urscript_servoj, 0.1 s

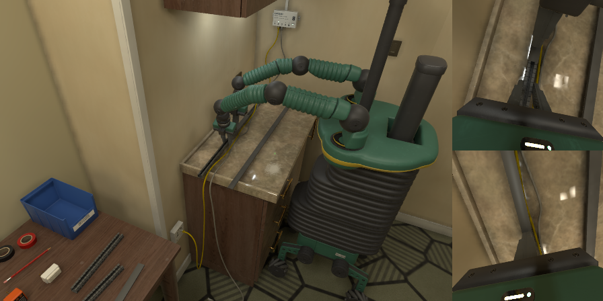R joints -13 75 15 42 -14 62 -69, 639 6 92, 2 6 -100, -100 -3 -2, 0. L joints 14 72 28 59 -9 51 -88, 636 113 72, 2 -33 -94, -100 -2 -2, 24. Torso joints 668. Base. Camera 77 1330 999, 34 -73 -60, -90 -43 1
servoj([-0.2230, 1.3042, 0.2671, 0.7344, -0.2358, 1.0879, -1.2038]) # right
rq_move(255) # right
servoj([0.2363, 1.2607, 0.4803, 1.0336, -0.1506, 0.8922, -1.5384]) # left
rq_move(199) # left
set_torso([0.668])
set_base([0.000, 0.000, 0.0000])

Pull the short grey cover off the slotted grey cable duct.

servoj([-0.1991, 1.2931, 0.2600, 0.7574, -0.2415, 1.0901, -1.2213]) # right
rq_move(176) # right
servoj([0.2366, 1.2624, 0.4808, 1.0324, -0.1512, 0.8914, -1.5407]) # left
rq_move(221) # left
